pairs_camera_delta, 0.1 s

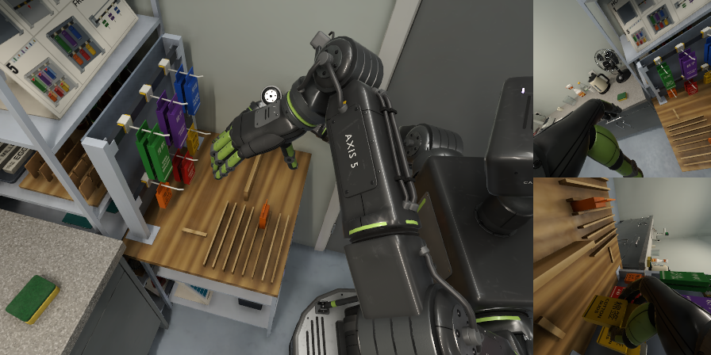R -138 -108 1191, -71 27 65, -25 77 -59, 47, tips 15 16 124, 21 77 126, 4 78 125, -12 71 122, -28 74 110. L -16 -25 592, -4 59 80, 100 3 2, 96, tips 15 12 123, 21 -106 124, 4 -106 125, -13 -107 122, -28 -104 102. Base. Camera 1044, 4 -59 -80

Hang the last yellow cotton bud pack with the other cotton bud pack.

R: position x=-19 y=-13 z=+8 rotation rx=+0.3 ry=+0.1 rz=+0.2 grip=-15 thumb thumb_x=+1 thumb_y=+13 thumb_z=-2 index index_x=+0 index_y=-9 index_z=-1 middle middle_x=+0 middle_y=-3 middle_z=-1 ring ring_x=+0 ring_y=+0 ring_z=+0 little little_x=+0 little_y=+0 little_z=+0 | L: position x=+0 y=+0 z=+0 | base forward=+0 left=+0 turn_left=+0.0
